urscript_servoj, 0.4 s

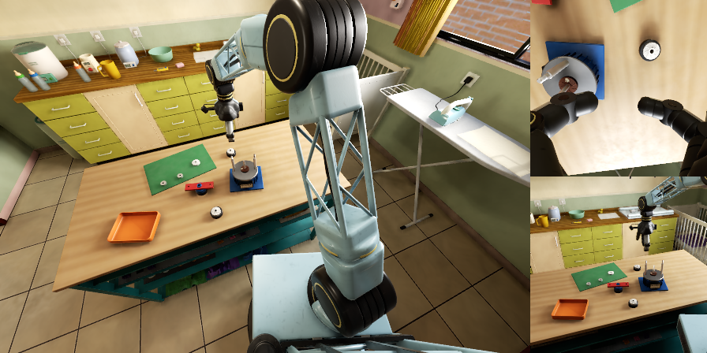R joints -22 32 7 88 -4 60 25, 707 329 216, 1 0 -100, 100 8 1, 46, tips 0 -37 162, 30 123 158, 0 33 160, -30 123 159. Torso joints 520. Camera 15 201 783, 61 -2 -79, -4 -100 0
servoj([-0.3889, 0.5578, 0.1165, 1.5278, -0.0706, 1.0513, 0.4385])
rq_move(178)
set_thumb([0.000, -0.037, 0.162])
set_index([0.030, 0.123, 0.158])
set_middle([0.000, 0.033, 0.160])
set_ring([-0.030, 0.123, 0.159])
set_torso([0.520])

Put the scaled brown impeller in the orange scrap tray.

servoj([-0.3818, 0.4719, 0.1199, 1.6480, -0.0630, 1.0213, 0.4379])
rq_move(172)
set_thumb([0.000, -0.037, 0.158])
set_index([0.030, 0.124, 0.157])
set_middle([0.000, 0.035, 0.160])
set_ring([-0.030, 0.125, 0.156])
